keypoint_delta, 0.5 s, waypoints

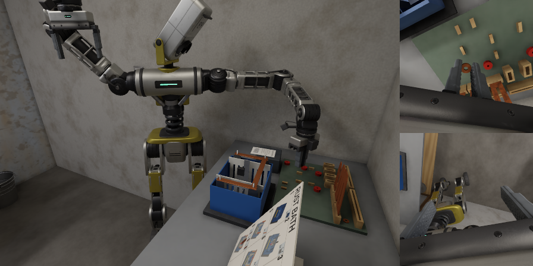R -384 36 738, 0 100 0, -100 0 -5, 110. L 387 453 739, 1 100 0, 88 0 48, 16. Base. Camera 601, -1 39 92, 100 2 0

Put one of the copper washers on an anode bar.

R500500500500500500500500500 L319439444486501482509500518 B500500500
